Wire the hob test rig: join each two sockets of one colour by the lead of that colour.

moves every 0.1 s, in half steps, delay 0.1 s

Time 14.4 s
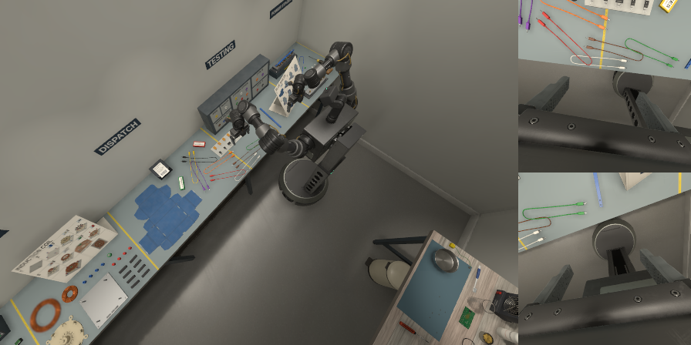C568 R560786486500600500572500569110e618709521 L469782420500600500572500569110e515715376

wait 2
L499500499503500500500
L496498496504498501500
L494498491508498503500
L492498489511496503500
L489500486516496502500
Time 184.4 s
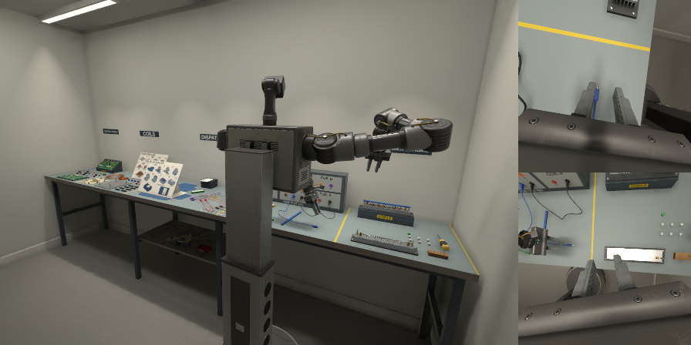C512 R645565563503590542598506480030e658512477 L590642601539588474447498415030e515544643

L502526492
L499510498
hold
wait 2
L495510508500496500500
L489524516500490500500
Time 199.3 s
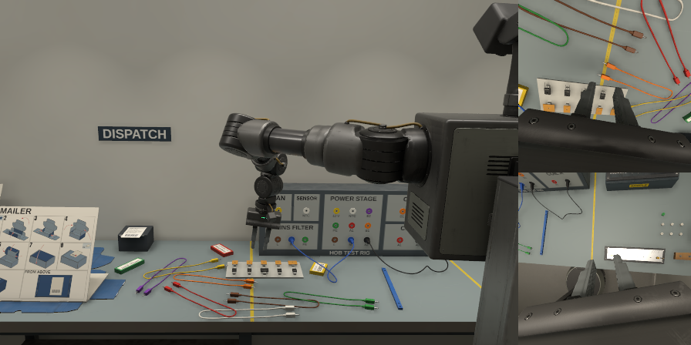C513 R732572541482591539596506529030e785520471 L502636562486599500401486504030e489535515

L483502479490538508500
L483502479490538508500
L483502479490540508500
L483502479490540508500e492508490
L483504477490540508500
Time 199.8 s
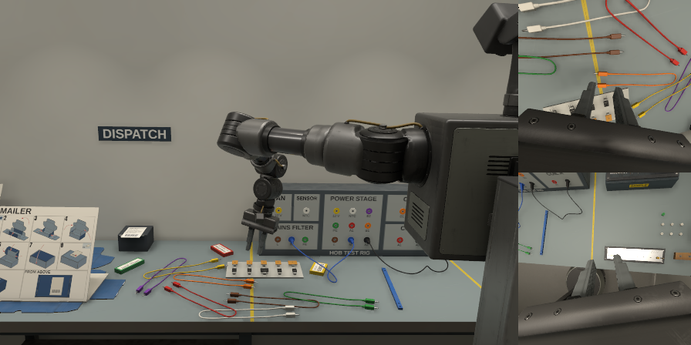C513 R732572541482591539596506529030e785520471 L497637557479598498409482538030e488535514

L483504477488538509500
L481504477488538509500
L483504479488538509500
L483504479488538509500
L481506477486538509500
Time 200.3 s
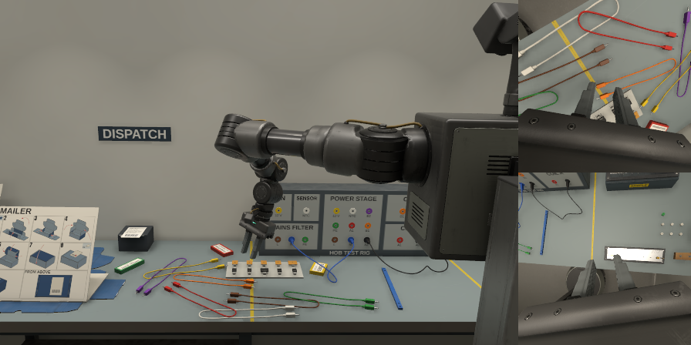C513 R732572541482591539596506529030e785520471 L493638551472596497429481567030e487536512

L481506477486538509500
L481508477486538509500
L481510477486538509500
L481514477484538511500
L483516479484538511500
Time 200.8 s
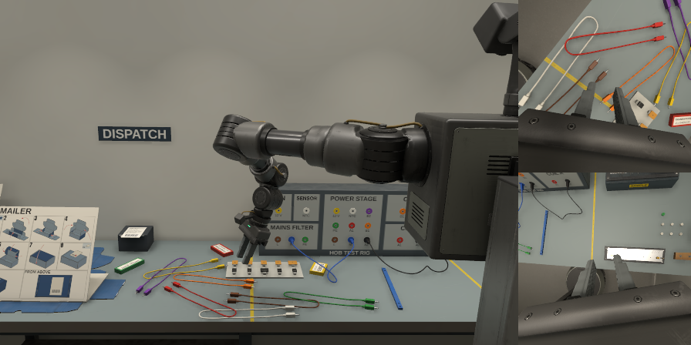C513 R732572541482591539596506529030e785520471 L488640546464593497456486589030e486536511

L483518479484538511500e498516498
L485522481486538509500e498520494
L487528481486536509500e500518500
L489538484488536507500e502528498
L491544486490534506500e500536494
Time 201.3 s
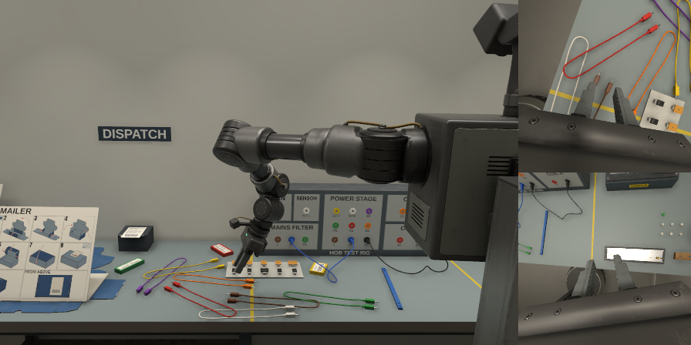C513 R732572541482590539596506529030e785520471 L485644541456590498485494599030e486540511

L494546490492528504500e495540488
L496538496496520502500e495536486
L498524498
L500508498500504500500
hold
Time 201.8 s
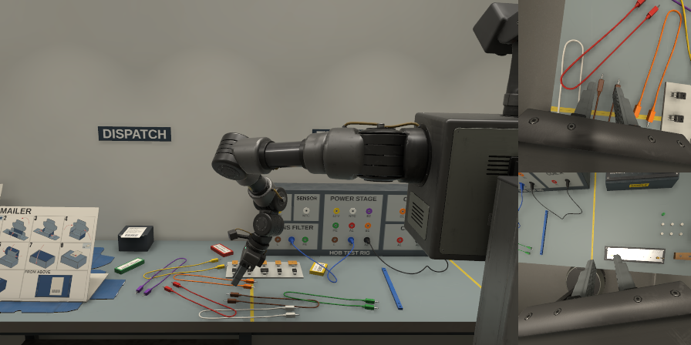C513 R732572541482591539596506529030e785520471 L483654539453588503506500600030e485548509

hold
hold
L498514500
L496528498
L492544496
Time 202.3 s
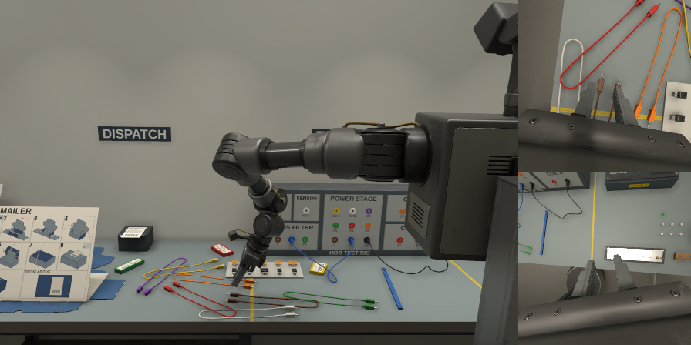C513 R732572541482591539596506529030e785520471 L483655539453588503506500600030e485549509

L492552496
L492552496
L496546498
L498538498
L498528498
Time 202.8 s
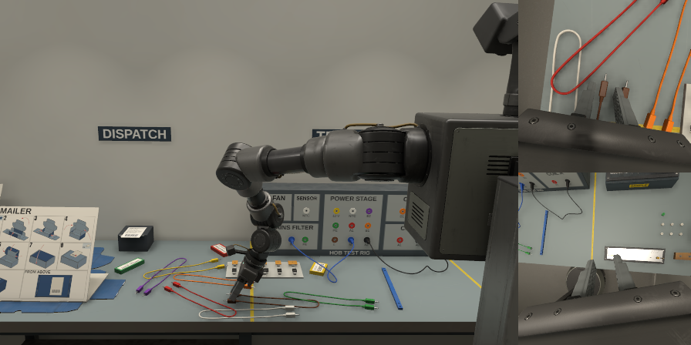C513 R732572541482591539596506529030e785520471 L482667539453588503506500600030e488555511

L498516500
hold
hold
hold
L500500500500500500470
hold
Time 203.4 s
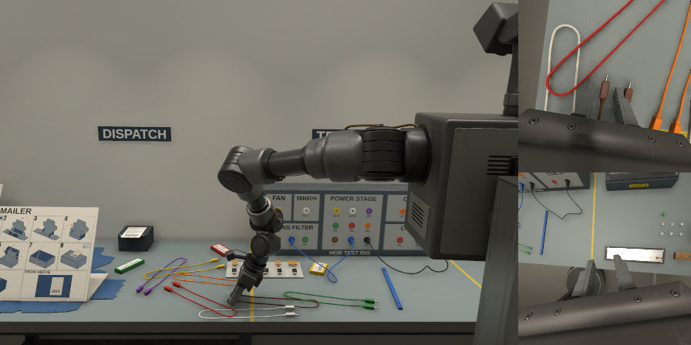C513 R732572541482591539596506529030e785520471 L481670539453588503506500600030e489558511

hold
hold
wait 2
L500488500
L500470500
L508452500502494496500
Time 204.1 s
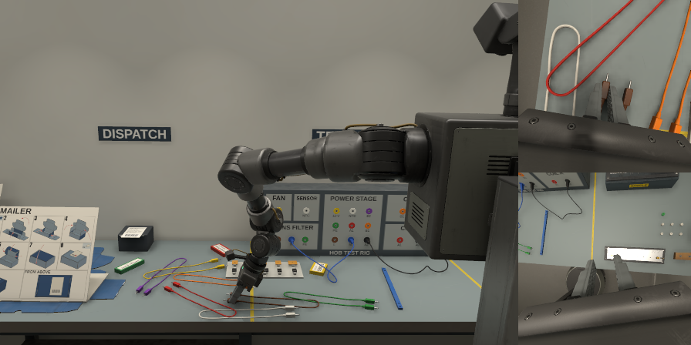C513 R732572541482591539596506529030e785520471 L481670539453588503506500600011e489557511

L524442497504484492500
L538440496505474488500
L548446498505468484500
L552452498505464484500
L554454498505462484500
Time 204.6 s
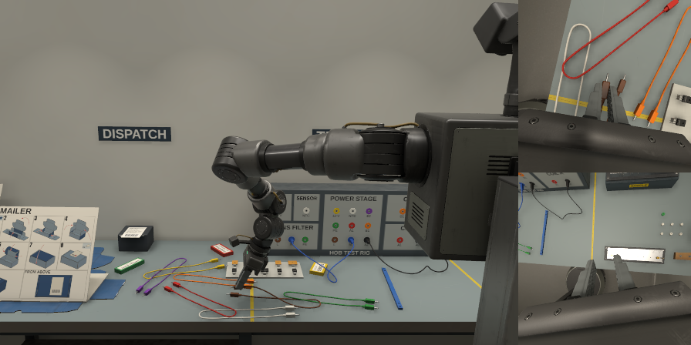C513 R732572541482591539596506529030e785520471 L488657538460592500491496600011e485550508

L554452498505460484500
L552452498505460484500e498472502
L552454498503462486500
L552454498503462486500
L552452498503460486500e502470506
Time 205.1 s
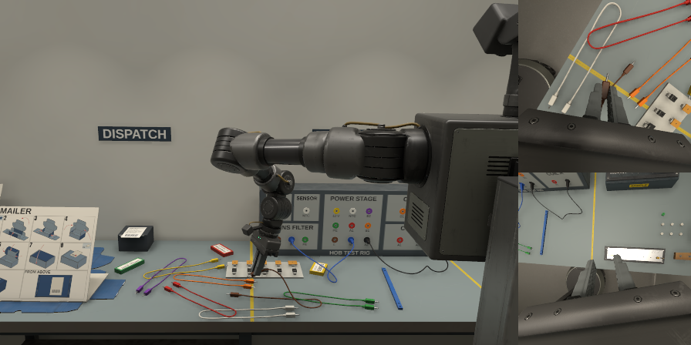C513 R732572541482591539596506529030e785520471 L501645538474596493458495591011e484544508

L550452498503460488500e500464504
Re500500500 L550450500501460488500e504460510
L548450498500460490500e502468506
L548448500500460490500e504472504
L546448500500460490500e500466500
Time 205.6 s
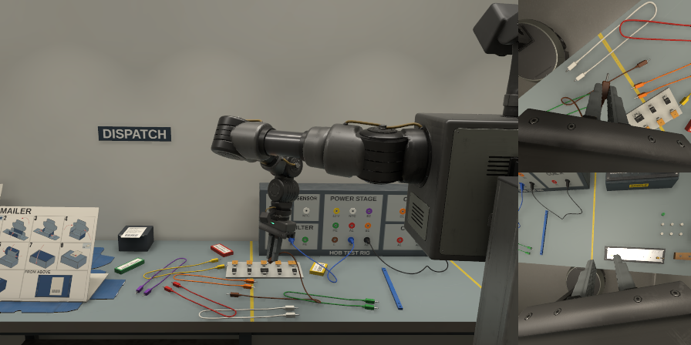C513 R732572541482591539596506529030e785520471 L513633537487599489430499571011e484535509

L546448500500460492500e504464504
L544446500500458492500e502462500
L544446498498458492500e506460502
L542444500498458492500e506462500
L542444502498460494500
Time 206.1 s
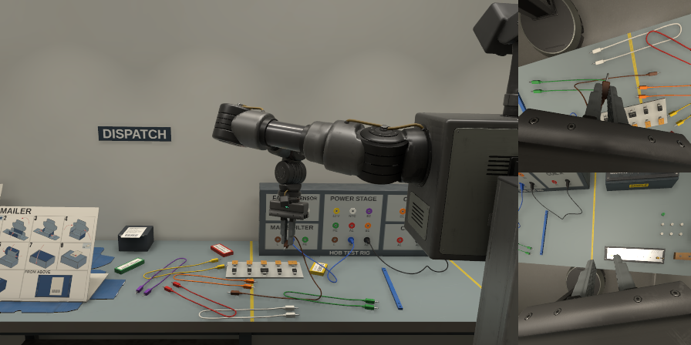C513 R732572541482591539596506529030e785520471 L525619537499599486409505542011e485527509

L540444502496460496500
L538442500496458496500e508460500
L538440502496458496500e510456500
L538440500494458496500
L538440500494460498500
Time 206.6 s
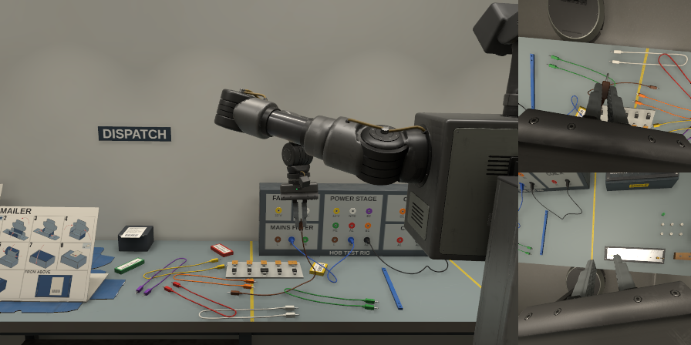C513 R732572541482591539596506529030e785520471 L535605538508598485401509508011e487518509

L536438502494458498500e512462499
L534438502494460498500e512454495
L532438503494458498500e512456493
L532440501494460500500
L532438503494458500500
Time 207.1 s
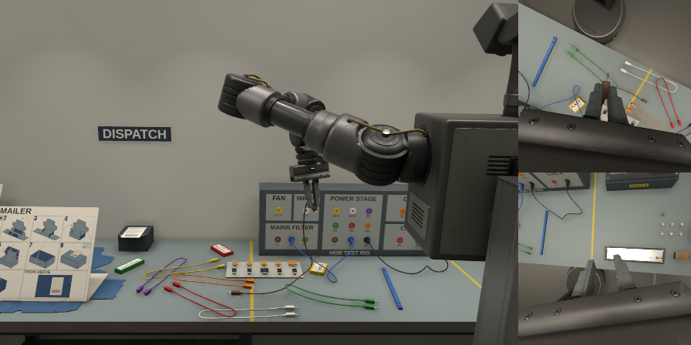C513 R732572541482591539596506529030e785520471 L543590538515598484404510472011e489508508

L532438503492458500500e514462495
L530436503492458500500e516454491
L528438503494460502500e514456489
L528436503494458502500
L528438503494458502500
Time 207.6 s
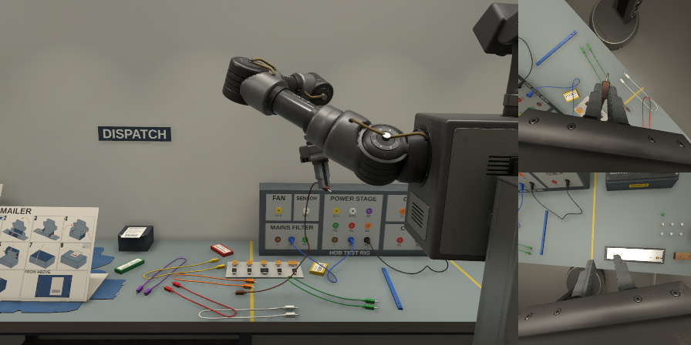C513 R732572541482591539596506529030e785520471 L551574539520597485420507440011e492499506

L524438503494458500500e516464489
L522438505494460502500e515454483
L522438503494460502500e517456483
L522440503496460502500e515464485
L520440503496458502500
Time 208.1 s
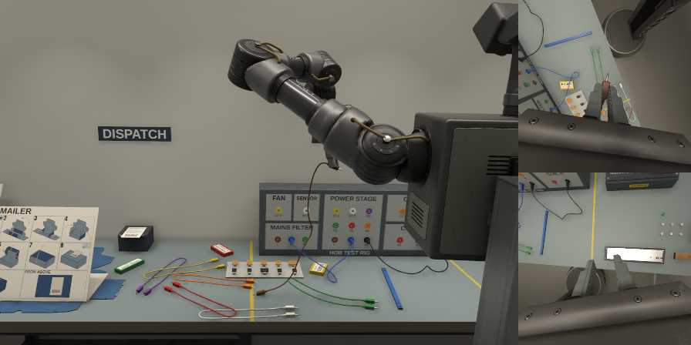C513 R732572541482591539596506529030e785520471 L557559540523597488446502416011e496489503

L518440503496458502500
L518442503494458504500
L518444505496460504500e525458485
L518444505496460504500e527452479
L518442505496458504500e525458481
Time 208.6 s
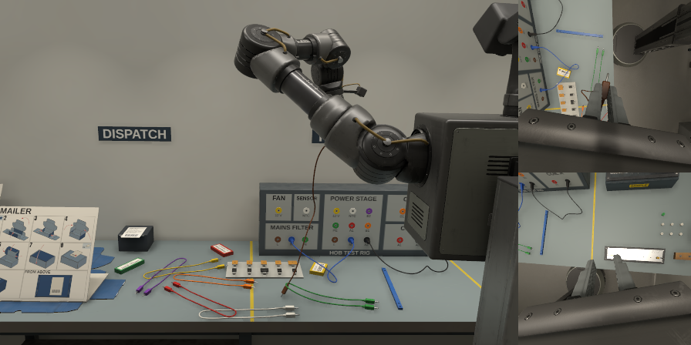C513 R732572541482591539596506529030e785520471 L561546540524597492476498403011e500481501

L520444503496458504500e526466489
L522446505498460504500e528468491
L524450507498460504500e532468495
L528450509496458504500e539458488
L534454508496460504500e547454488
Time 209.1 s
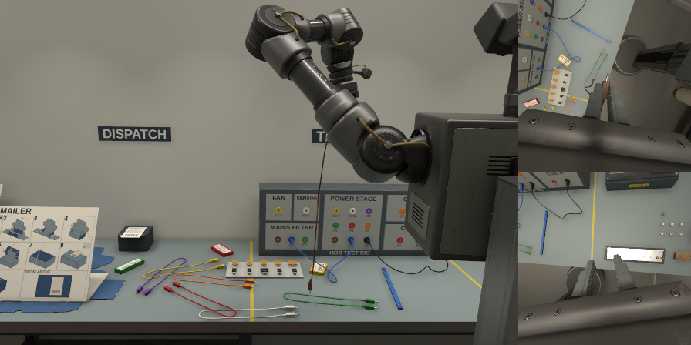C513 R732572541482591539596506529030e785520471 L567530542522598499515495401011e507472497

L540454508496460506500e554456494
L549460510496458506500e558464505
L555466511496460508500e566466509
L545478510496468506500e556472505
hold
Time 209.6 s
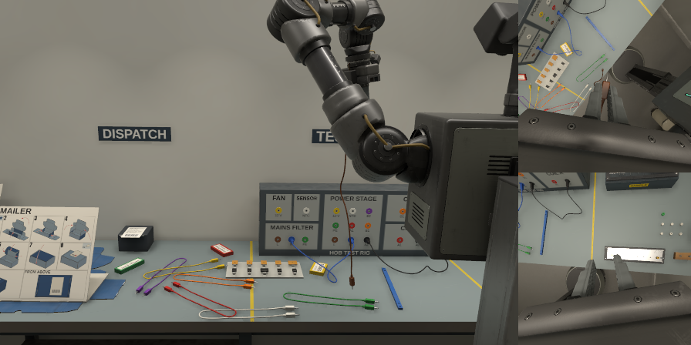C513 R732572541482591539596506529030e785520471 L578520544516599502549494413011e521462497

L504498502
L496502500500500500500
hold
L498500500
hold
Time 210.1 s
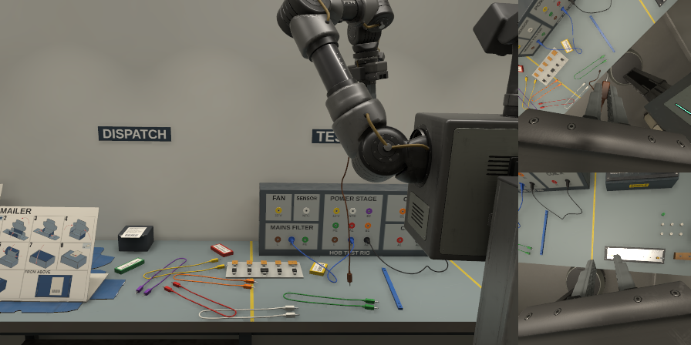C513 R732572541482591539596506529030e785520471 L580519545515599502555494417011e525460497

hold
hold
hold
hold
hold
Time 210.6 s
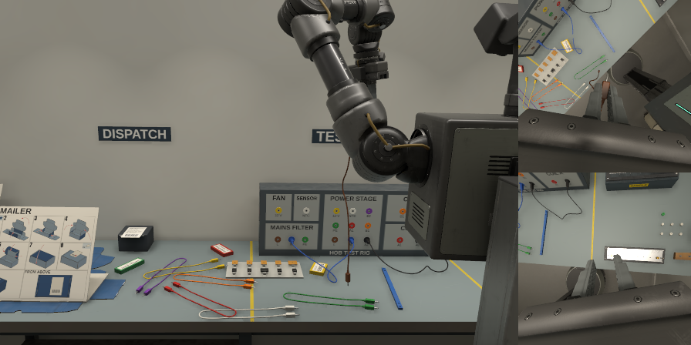C513 R732572541482591539596506529030e785520471 L581519545515599502555494417011e525460497

hold
hold
hold
hold
hold
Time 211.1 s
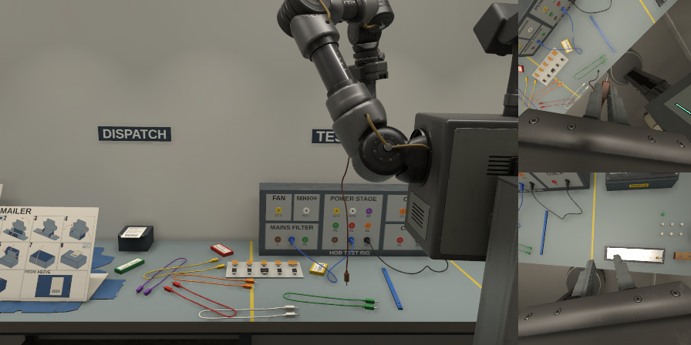C513 R732572541482591539596506529030e785520471 L581519545515599502555494417011e525460497

hold
hold
hold
hold
hold
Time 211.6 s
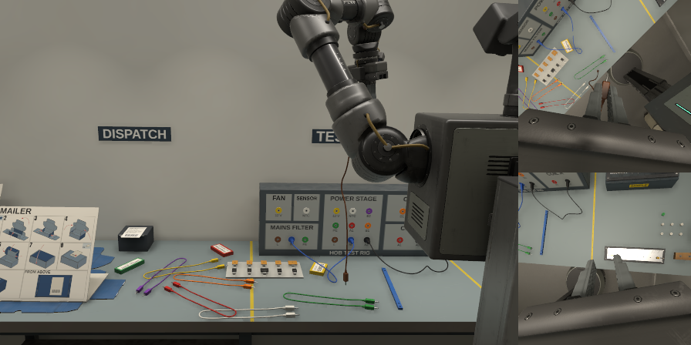C513 R732572541482591539596506529030e785520471 L581519545515599502555494417011e525460497

hold
hold
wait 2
L530494505498484504500
L562490507496470510500e575472511
L594490508497464514500e609464509
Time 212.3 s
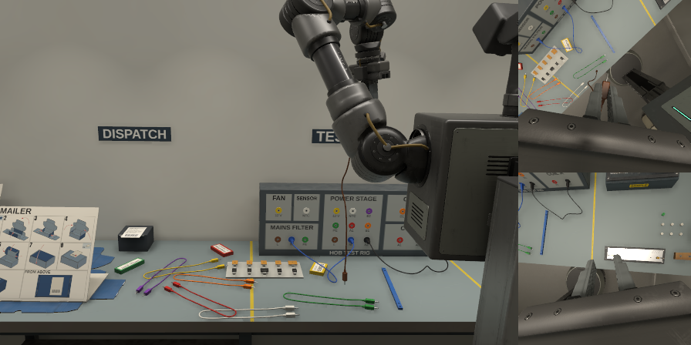C513 R732572541483591539596506529030e785520471 L584518546513599502561494421011e527459498

L610492505499464512500e617472513
L620494504500464510500e619484521
L616496505500466508500
L605500513502464504500e613498515
L597502524504462500500e604502507
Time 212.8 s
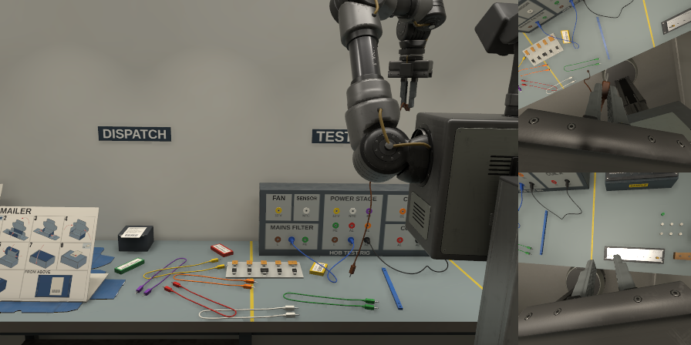C513 R733572541482590539596506529030e785520471 L611517547502600503582501443011e556453502

L598502532508460496500e597510510
L602502535510462494500
L608510537508466492500
L608522537504472490500
L589554530496482492500
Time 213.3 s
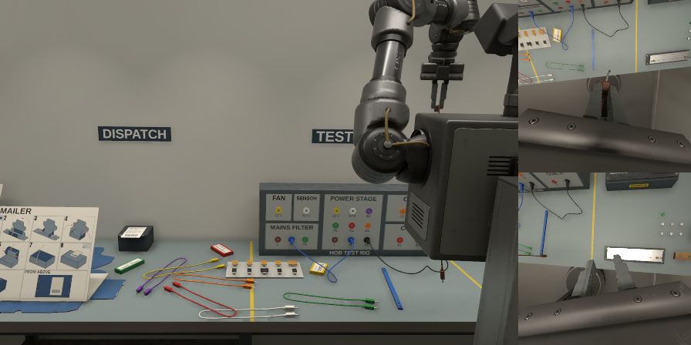C513 R732572541482591539596506529030e785520471 L636518555503599510596499472011e582457505

L561582521490492496500
L527592513484498501500
L502578506484502503500
L490558502488502503500
L490542498492502502500
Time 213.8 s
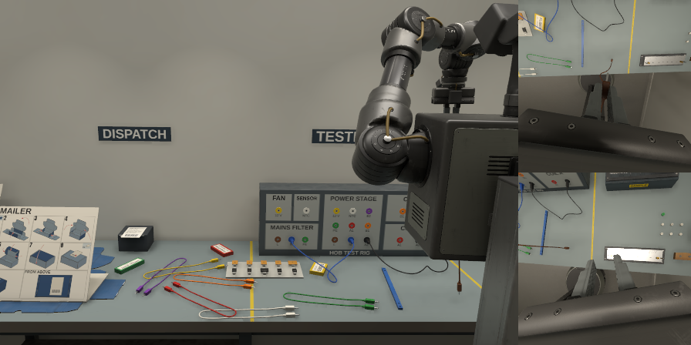C513 R732572541482591539596506529030e785520471 L647537560504600500597496477011e593469517

L492530496494500504500
L492528496494500504500
L490526498494500504500
L484528503494500502500
L474534503494500504500
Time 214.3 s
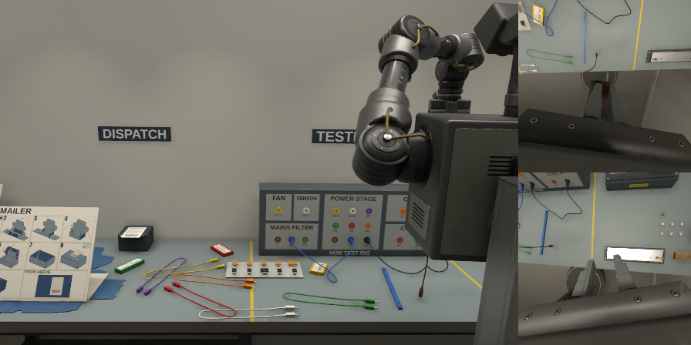C513 R732572541482590539596506529030e785520471 L645544559501600494597498477011e593473522

L462546504492500504500
L444562503488500507500
L430574505486498505500e446530545
L418582508486498505500
L412582510490498500500
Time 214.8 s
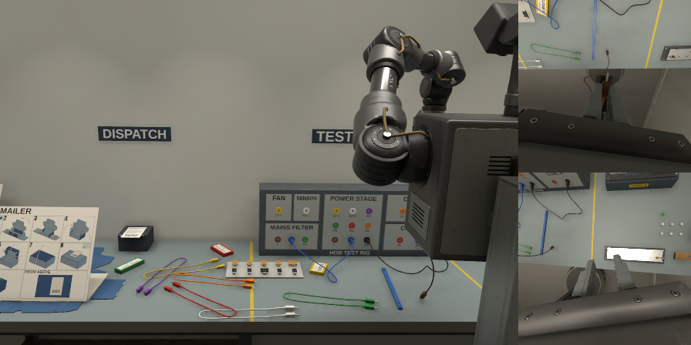C513 R732572541482590539596507529030e785520471 L633559560497599486598500478011e586479530

L410580510494498498500
L408580512496496498500
L410580512500496498500
L413582514504496496500e411542522
L417580518508496496500e413542516
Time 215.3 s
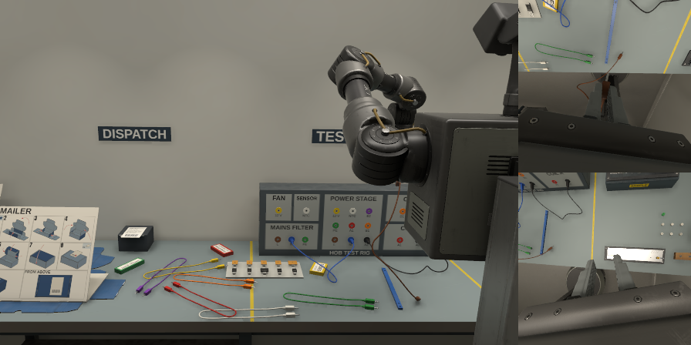C513 R732572541482591539596506529030e785520471 L613577563498598481598498480011e564490540

L415584522512494497500e411560518
L421586530516492497500
L430590537520490497500
L442594549526488497500
L453598558530486497500
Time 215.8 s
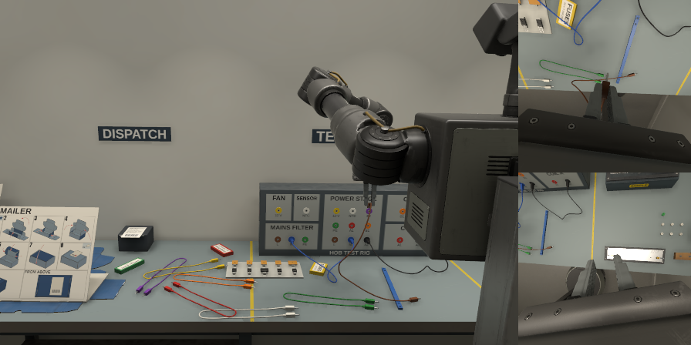C513 R732572541482591539596506529030e785520471 L592601570502600494599497487011e544504544

L465598566532486497500e459588512
L473596571534488496500e466600512
L481596575536488498500e474610509
L484596577536490500500
L486594577536490500500
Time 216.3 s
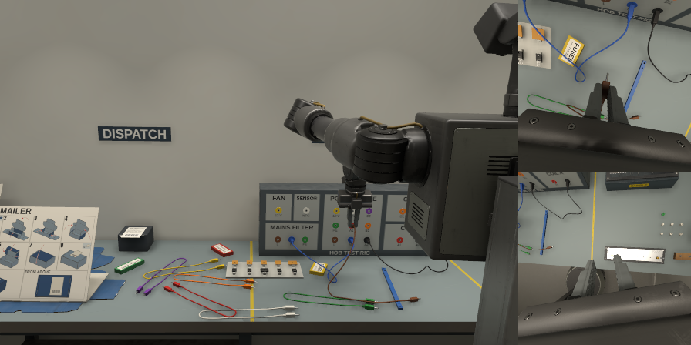C513 R732572541482591539596506529030e785520471 L584626587503598521600497497011e534526547

L489584575536492502500
L491578568532494503500e510582500
L495568564526496503500e512578497
L497560560518498503500e522566499
L499552556510498502500e532548503
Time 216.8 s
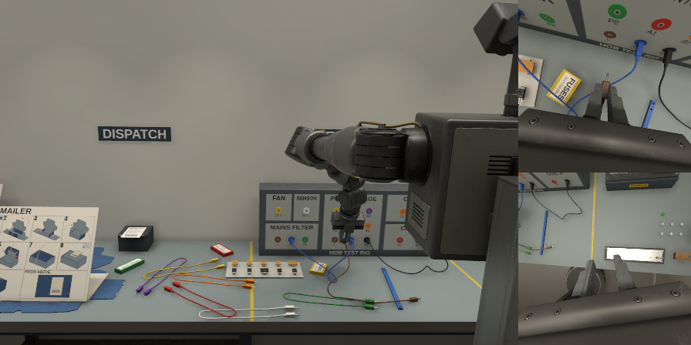C513 R732572541482591539596506529030e785520471 L581646604499589545600500502011e535547547

L500542548e536534504
L504532538
L505516524
hold
hold
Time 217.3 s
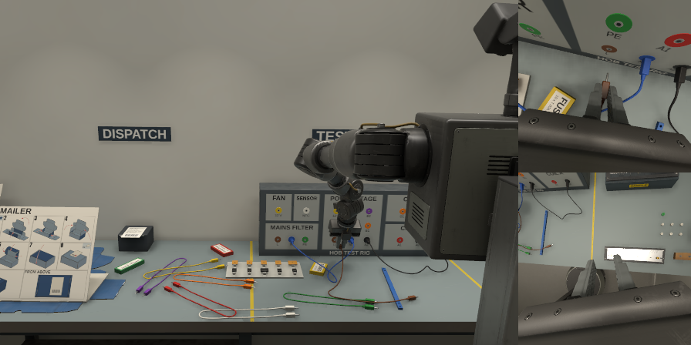C513 R732572541482591539596506529030e785520471 L581654613498588547600500503011e543556548

hold
L497500512
L493500524
L491500532
L493500532502502500500
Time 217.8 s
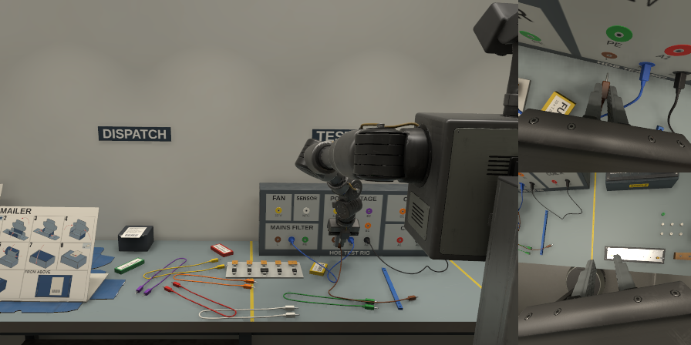C513 R732572541482591539596506529030e785520471 L580654616499588547600500503011e544556548

L495500528
L497500522
L499498516
L501500514
L501500514
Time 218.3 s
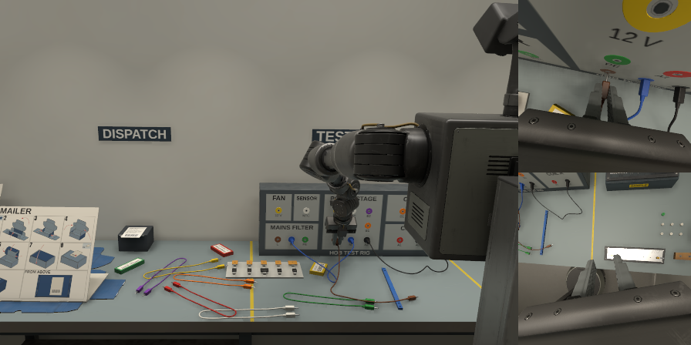C513 R732572541482591539596506529030e785520471 L579654622499588548600500502011e547558548

L501500514
L501498512500500500500
hold
hold
hold
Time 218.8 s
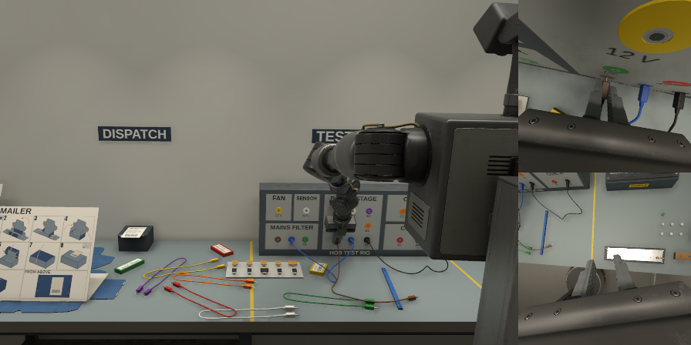C513 R732572541482591539596506529030e785520471 L579654624499588548600500502011e550559549

L501500514502500500500
L501498522504500500500
L501498530508500500500
L500498534
L499498532
L499500528
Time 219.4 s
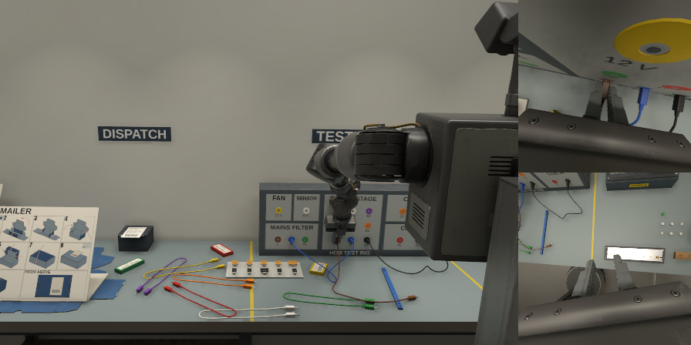C513 R732572540482590539596506529030e785520471 L579654626499588548600501502011e552560548

L501500516506500500500
L500500506502500500500
L500500502
L502500498e494490502
L502500498502500498500e498492502
